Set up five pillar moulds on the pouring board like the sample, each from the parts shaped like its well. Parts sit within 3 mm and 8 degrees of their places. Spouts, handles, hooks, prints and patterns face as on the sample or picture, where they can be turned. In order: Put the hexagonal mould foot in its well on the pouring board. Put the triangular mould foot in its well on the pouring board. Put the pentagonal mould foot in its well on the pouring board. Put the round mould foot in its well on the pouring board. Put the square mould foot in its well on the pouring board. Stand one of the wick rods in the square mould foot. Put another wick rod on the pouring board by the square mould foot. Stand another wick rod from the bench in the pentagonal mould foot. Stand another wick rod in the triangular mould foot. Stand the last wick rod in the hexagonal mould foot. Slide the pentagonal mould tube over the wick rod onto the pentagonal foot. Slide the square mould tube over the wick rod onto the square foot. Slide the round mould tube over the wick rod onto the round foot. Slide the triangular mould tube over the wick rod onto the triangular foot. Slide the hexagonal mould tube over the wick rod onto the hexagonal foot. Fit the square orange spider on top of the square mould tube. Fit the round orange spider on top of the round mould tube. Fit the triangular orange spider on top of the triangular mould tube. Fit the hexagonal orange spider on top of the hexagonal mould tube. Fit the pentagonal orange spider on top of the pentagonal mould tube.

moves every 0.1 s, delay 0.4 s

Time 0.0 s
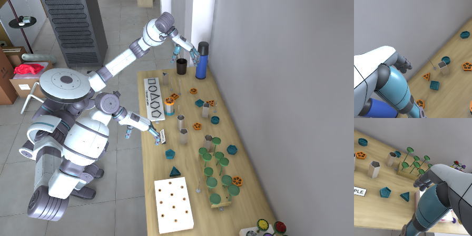C546 R461712420500600500599500485119t521486652i530630654m506630655e379719344 L512694548500600500401500516119t521514652i530370654m506370654e434714623

hold
R500499500 L500499500
R499495500e503500501 L499496500e503501497
R499491500e505499502 L499492500e505500495
R499488500e504495502 L499488500e504496495
R499485500e503490502 L499484500e502492495
R499482501e501486503 L498481500e502488495
R499479501e500483503 L499478500e501484494
R500476500500500499500e501481504 L500476500e501482493
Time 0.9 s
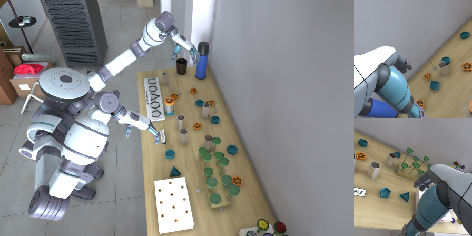C546 R460710420501600500599499485119t521486652i530630654m506630655e380719344 L512693548500600500401500516119t521514652i530370654m506370654e436714622

R500473500e501480504 L500473500500500499500e500480493
R499473500e500478504 L500473500e500479493
R499475500e499478504 L499475500e499480495
R500477500e499478503 L500477500e499479495
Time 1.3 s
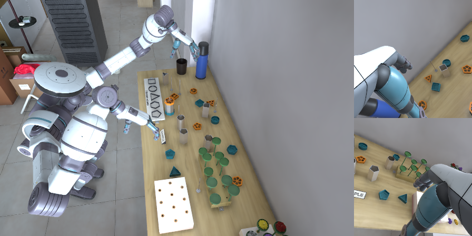C546 R460702421500600500599500485119t521486652i530630654m506630655e381713346 L511684548500600500401500516119t521514652i530370654m506370654e436709619

R501477500e498478503 L500477500e498478495
R501482500e498482502 L500482500e498482497
R500483500e498483502 L500482500e499483497
R500480500e498480502 L501480500e499481496
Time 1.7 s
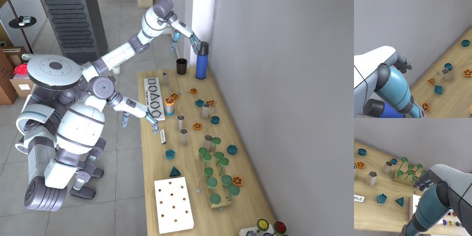C546 R460691421501600500599499485119t521486652i530630654m506630655e381704347 L511673548501600500401501516119t521514652i530370654m506370654e436700616

R500476500e498477503 L500476500e499478495
R500475500e499477503 L500476500e499478495
R500478500e498479502 L500477500e498479496
R500480500e498481502 L500481500e499481496
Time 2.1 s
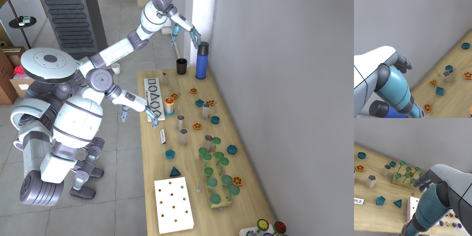C546 R460682421501600500599499485119t521486652i530630654m506630655e380696348 L511664548500600500401500516119t521514652i530370654m506370654e435692615

R500483500e499483502 L501484500e499485497
R501482500e500483502 L501482500e499483496
R501482500e499483502 L500482500e499483497
R500483500e499484502 L499483500e500485497
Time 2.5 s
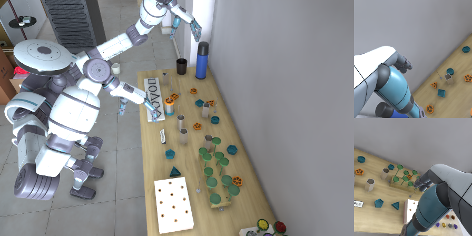C546 R460672421501600500599499485119t521486652i530630654m506630655e379686349 L511654548501600500401501516119t521514652i530370654m506370654e435683613

R499481500e500482502 L500481500e500483496
R500479500e499480502 L500478500e499480496
R500480500e499481502 L500480500e499481496
R500484500e499484501 L500484500e500485497
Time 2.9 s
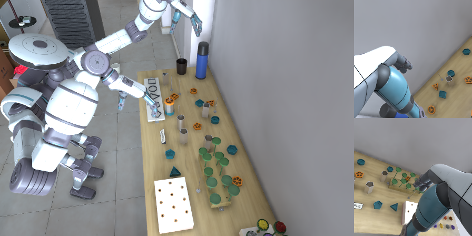C546 R460665421501600500599499485119t521486652i530630654m506630655e379679350 L511647548500600500401500516119t521514652i530370654m506370654e434676611

R500482500e499482502 L501482500e500483497
R501478500e499479502 L501478500e499479496
R500478500e500480502 L500478500e499480496
R499479500e499480502 L499479500e499480497
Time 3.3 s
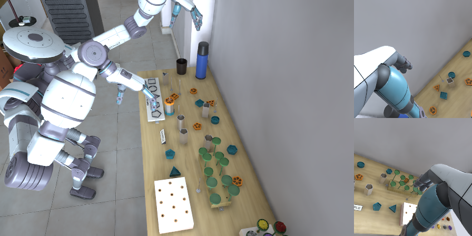C546 R460656421501600500599499485119t521486652i530630654m506630655e378671351 L511638548500600500401500516119t521514652i530370654m506370654e434668610

R500479500e499479502 L499478500e499480496
R500480500e499480502 L500480500e499482496
R500480500e499481502 L500480500e500482496
R500478500e498479502 L500479500e499480496
